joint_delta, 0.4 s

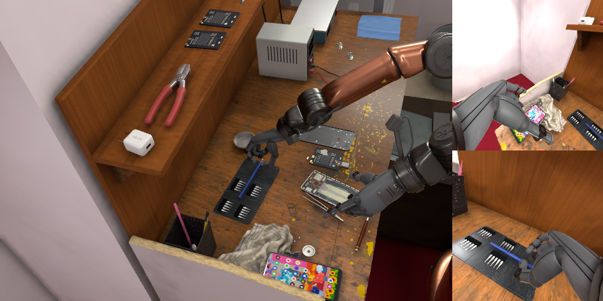R joints -5 74 13 52 134 -17 -126, 719 38 47, 10 48 -87, 99 -14 3, 8, tips 14 24 90, 15 53 91, 5 37 62, -9 33 55. L joints -25 5 -18 132 74 -40 0, 479 228 253, 71 -26 -66, -28 -96 8, 61, tips 13 11 103, 13 -89 104, 5 -37 62, -8 -34 56. Torso joints 10. Camera 410 752 962, 33 -59 -73, -93 -35 -13

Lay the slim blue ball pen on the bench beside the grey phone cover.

R487519492464517487489503t500498501i499503501m499500501r500501501 L500500500500500500499501t500500500i501500500m500500500r500501500
